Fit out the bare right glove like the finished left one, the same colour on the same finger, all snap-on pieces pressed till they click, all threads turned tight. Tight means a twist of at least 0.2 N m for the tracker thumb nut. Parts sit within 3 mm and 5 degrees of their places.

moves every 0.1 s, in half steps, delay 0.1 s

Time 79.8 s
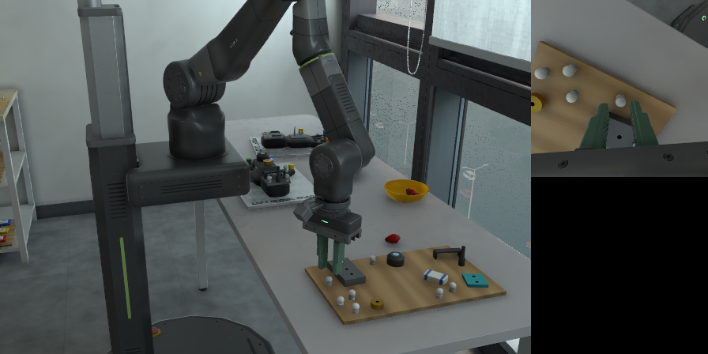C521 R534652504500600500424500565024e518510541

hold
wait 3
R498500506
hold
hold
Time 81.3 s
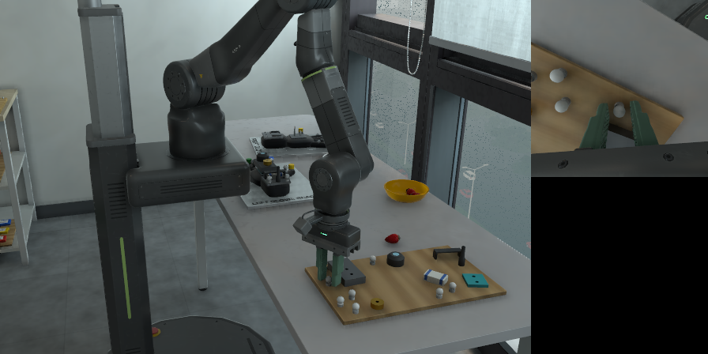C521 R533659504500600500425500566024e521515539

hold
hold
R499498502500500500475
hold
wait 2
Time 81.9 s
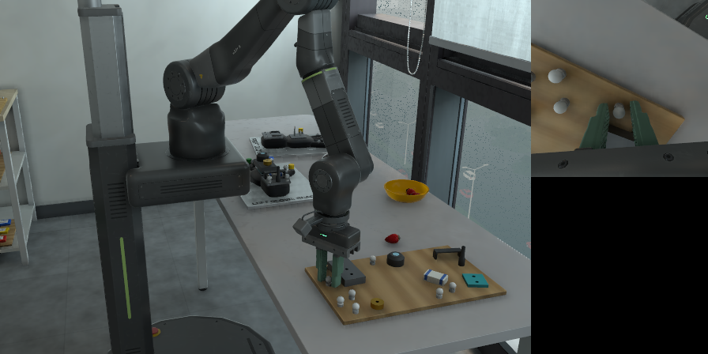C521 R533660505500600500425500566024e521516539

hold
hold
R499494502
R500472503498498499500
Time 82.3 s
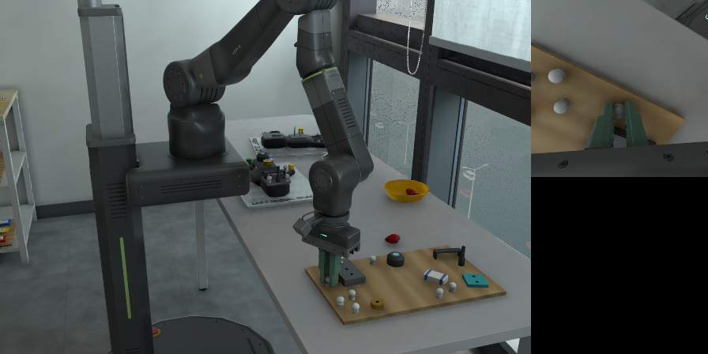C521 R533659505500600500424500566012e521515539

R506448515
R525446552500496500500
R544458593500494500500
R555470619500494500500
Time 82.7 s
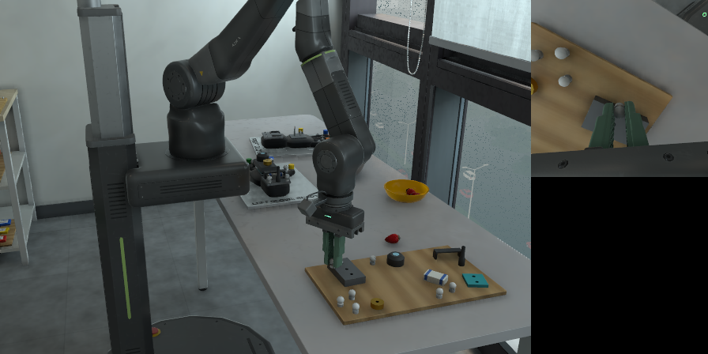C521 R539650515500600500423500563012e522506549

R554474629500494500500
R550480631502494501500
R547482631503494500500
R545484631501494498500
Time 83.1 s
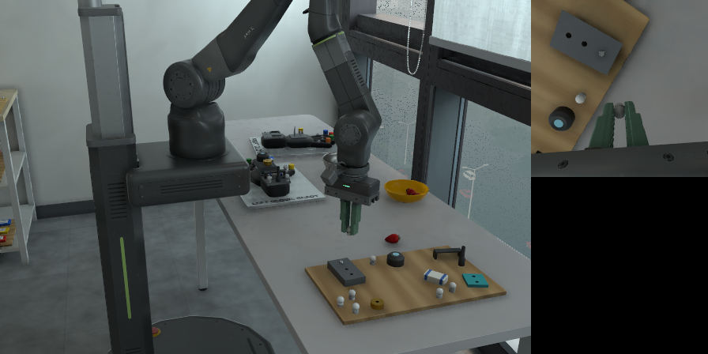C521 R550645542500600500420500560012e528501570

R543482633501492498500
R539484635500492500500
R535486637502492501500
R530488637503492500500
